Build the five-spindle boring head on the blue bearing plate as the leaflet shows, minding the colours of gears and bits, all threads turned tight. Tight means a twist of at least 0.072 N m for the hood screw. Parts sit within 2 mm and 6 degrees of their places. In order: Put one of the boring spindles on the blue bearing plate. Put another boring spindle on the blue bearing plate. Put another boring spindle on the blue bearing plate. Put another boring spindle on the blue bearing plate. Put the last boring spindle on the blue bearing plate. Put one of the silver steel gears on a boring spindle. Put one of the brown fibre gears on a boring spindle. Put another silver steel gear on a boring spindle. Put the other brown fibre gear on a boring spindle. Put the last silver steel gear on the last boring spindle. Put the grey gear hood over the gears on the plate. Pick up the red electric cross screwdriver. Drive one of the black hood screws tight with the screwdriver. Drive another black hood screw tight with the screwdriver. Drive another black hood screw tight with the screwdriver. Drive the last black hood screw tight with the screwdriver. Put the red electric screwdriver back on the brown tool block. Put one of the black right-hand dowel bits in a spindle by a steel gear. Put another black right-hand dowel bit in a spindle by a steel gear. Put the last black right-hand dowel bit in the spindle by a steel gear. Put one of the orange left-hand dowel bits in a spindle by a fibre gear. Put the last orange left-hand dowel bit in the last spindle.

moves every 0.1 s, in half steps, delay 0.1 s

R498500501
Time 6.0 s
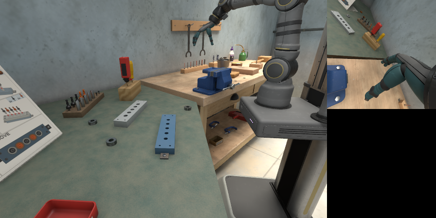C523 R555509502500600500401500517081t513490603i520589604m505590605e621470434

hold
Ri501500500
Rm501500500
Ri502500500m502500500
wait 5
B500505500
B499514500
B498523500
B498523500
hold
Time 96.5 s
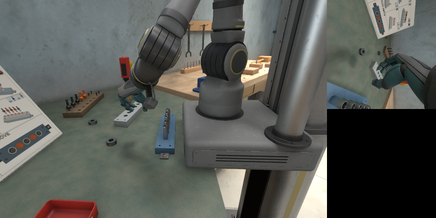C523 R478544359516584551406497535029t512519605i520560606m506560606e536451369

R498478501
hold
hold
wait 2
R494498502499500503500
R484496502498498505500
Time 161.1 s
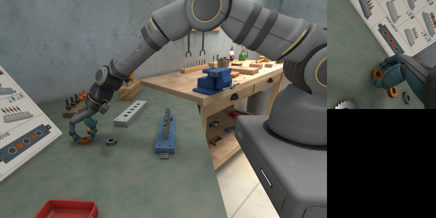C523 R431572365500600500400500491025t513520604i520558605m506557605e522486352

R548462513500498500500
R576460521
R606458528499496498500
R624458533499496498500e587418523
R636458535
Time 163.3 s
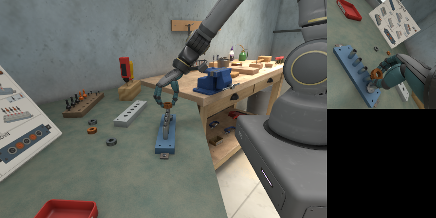C523 R499551382500600500401500484025t513520604i520558605m506557605e567453350

hold
R498500501
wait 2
R498506501
R500514500
R502520499
R504520498
R500518500
R496514502
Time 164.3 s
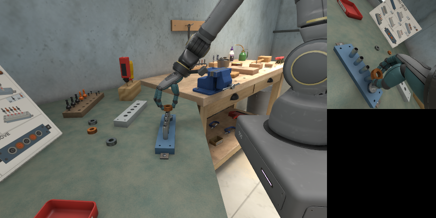C523 R499554382500600500401500484025t513520604i520558605m506557605e566453351

R493512503
R493510503
R494508502
R498506501
R500506500
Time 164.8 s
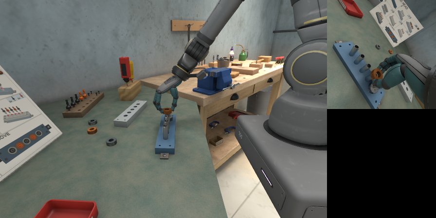C523 R498557383500600500401500484025t513520604i520558605m506557605e565454354

R500506500
hold
R500502500
hold
hold
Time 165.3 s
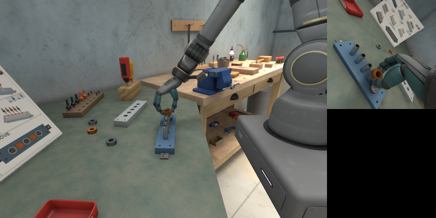C523 R499558382500600500401500484025t513520604i520558605m506557605e564454354

R498500501
hold
hold
R500506500
R500512500
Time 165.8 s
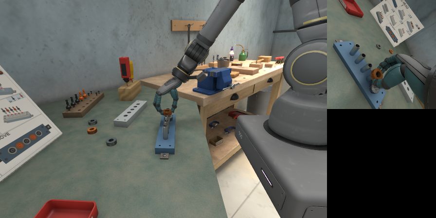C523 R498558382500600500401500484025t513520604i520558605m506557605e564454354

R500522500
R498530501
R500536500
R500536500
R500530500
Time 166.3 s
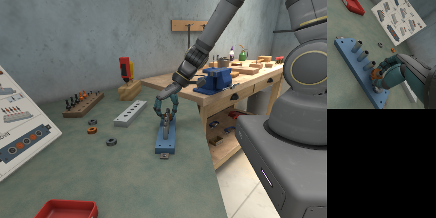C523 R499562382500600500401500484025t513520604i520558605m506557605e562456358

R500522500
hold
hold
hold
Rt500506499i499497500
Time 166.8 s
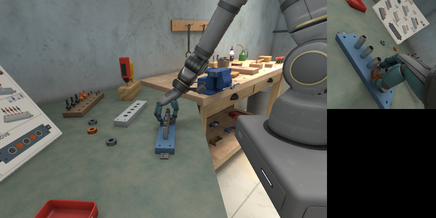C523 R499568382500600500401500484025t513520604i520558605m506557605e561458361

Rt500502500i500499500m500499500
Rt500499500i500501500m500501500
Rt500499500i500501500m500502500
Rt500498500i500502500m500502500
Rt500498500i500503500m500503500
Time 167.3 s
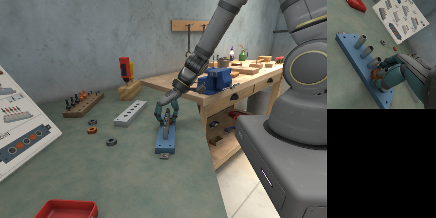C523 R499568382500600500401500484027t513519605i520559605m506558606e561458361

Rt500495500i500506500m500507500
Rt500494500i500507500m500508500
hold
Rt500497500
hold
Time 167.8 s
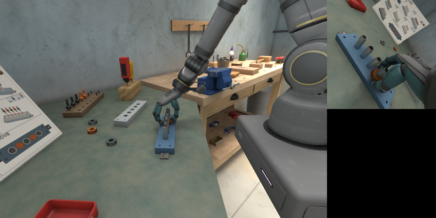C523 R499568382500600500401500484041t513513605i520567605m506567606e561458361

Rt500499500
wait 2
R500490500
R500478500
R500452500
R495432498500498500500
R477410490
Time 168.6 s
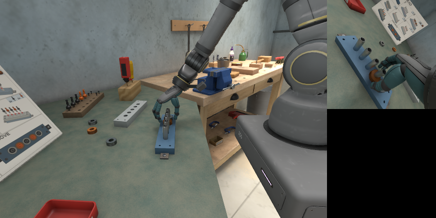C523 R499564382500600501401500484044t513511605i520567605m506568606e562456358

R453408480500494500500
R419440466499492498500
R391484456499486498500
R373520448500484500500
R368532446498484501500
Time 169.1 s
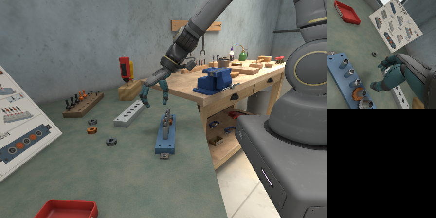C523 R487549377501600501402501479044t513511605i520567605m506568606e563454352

R371536445499486503500
R377538447501486502500
R393538455501488502500
R414538464501490502500
R443534478
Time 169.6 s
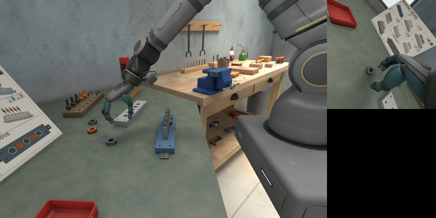C523 R462556367501600500405501469044t513511605i520567605m506568606e544464358

R469530489
R488518496
hold
hold
hold
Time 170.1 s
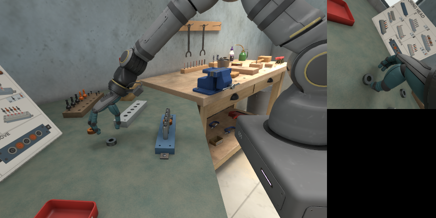C523 R452562362500600501406500465044t513511605i520567605m506568606e537470359

hold
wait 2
R503510501t500503500i499498500m500498500
R504522500t500507499i499496499m499496499
R506540500t500502500i500499500m500498500
R506550500t500499500
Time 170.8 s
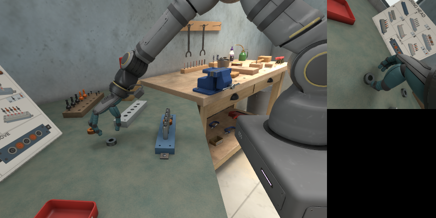C523 R452565363500600501406500466037t513515604i520565605m505565605e537470359

R504550500
R503538501
R501522502
hold
hold
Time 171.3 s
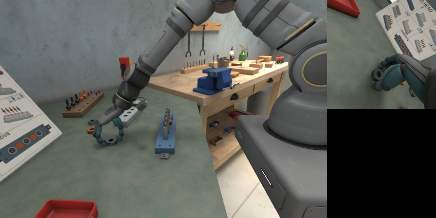C523 R453573362500600501406500466040t513513604i520566605m506566605e535475363

hold
Rt500503500i500497500m500497500
Rt500505500i500495500m500494500
Ri500495500
Rt500504500i500495500m500494500
Rt500504500i500495500m500494500
Rt500504500i500495500m500494500
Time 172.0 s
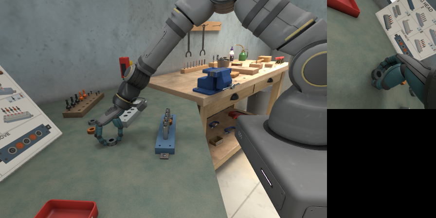C523 R453573363500600501406500466031t513517604i520561605m506560606e535475364

Rt500499500i500494500m500499500
Rt500503500i500499500m500498499
Rt501508498i499498499m499496498
Rt501510498
Rt501507499m500497499
